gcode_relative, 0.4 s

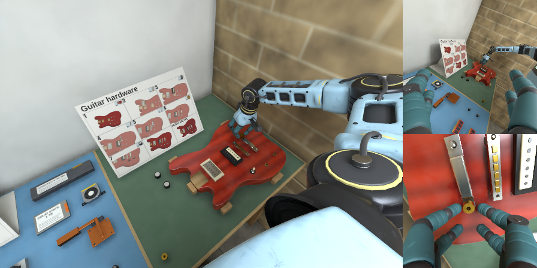R 431 -497 78, 12 -2 -99, 21 98 0, 22, tips 18 -20 131, 19 19 131, -19 18 131, -19 -18 131. L 352 363 359, 36 -92 -14, -85 -38 37, 112, tips 19 66 131, 19 -66 131, -19 -66 131, -19 66 131. Base. Head -38 49. Camera 113 -47 664, 52 -40 -75, -61 -79 0

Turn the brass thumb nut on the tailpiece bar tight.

T1 G91 G1 X-2.0 Y8.0 Z-2.8 A0.0 B0.2 C29.0 S23.3
T1 M100 (thumb) -0.2 2.6 -0.4
T2 G91 G1 X-0.2 Y-0.8 Z0.3
